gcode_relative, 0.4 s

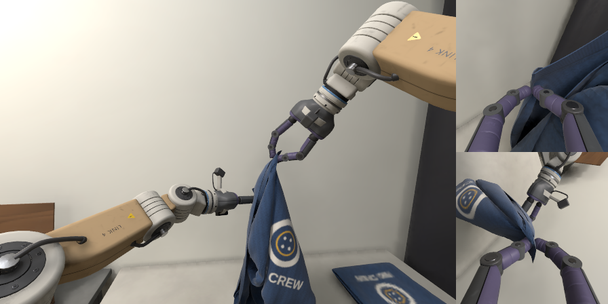R 559 -176 552, 46 45 -76, 43 64 64, 0, tips 0 -7 147, 0 9 148. L 650 -140 403, 49 -85 -20, -79 -53 32, 0, tips 0 8 148, 0 -9 149. Base. Head -6 9. Camera 115 -10 633, 98 -10 -16, -10 -100 0

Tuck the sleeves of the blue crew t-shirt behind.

T1 G91 G1 X-0.1 Y0.3 Z0.1
T2 G91 G1 X-0.8 Y0.2 Z0.2 A0.0 B0.0 C0.0 S0.0
T2 M100 (thumb) 0.0 -27.6 -20.0
T2 M100 (index) 0.0 37.9 -33.7
